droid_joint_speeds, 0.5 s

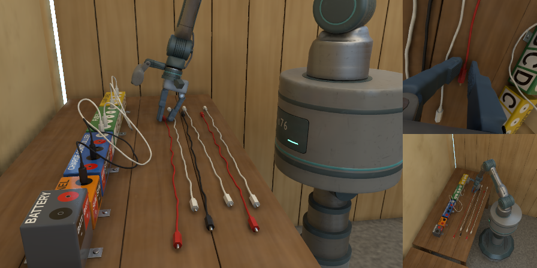R joints 55 54 104 50 24 -3, 413 -408 794, 31 11 -94, 94 -16 29, 18. Torso joints 229. Base. Camera 670 762 1160, -31 -89 -34, -95 33 0

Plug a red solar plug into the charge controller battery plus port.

[0.03, 0.01, 0.04, 0.06, -0.02, -0.10, 1.00, 0.000, 0.000, 0.000, 0.000]
